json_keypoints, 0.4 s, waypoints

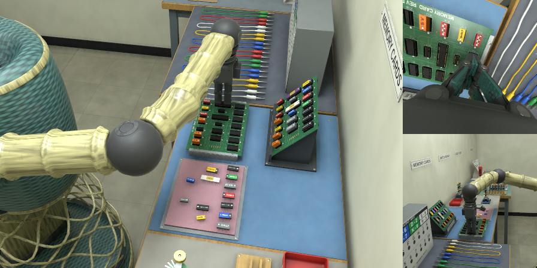R 462 457 51, 0 0 -100, -40 92 0, 0. Camera 989 -457 911, -40 60 -69, 83 55 0
{"arm": {"points": [462.3, 457.1, 171.1, 466.4, 447.8, 51.1, 458.4, 466.2, 51.1]}}

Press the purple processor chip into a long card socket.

{"arm": {"points": [462.5, 457.1, 149.9, 466.5, 447.8, 29.9, 458.6, 466.2, 29.9]}}
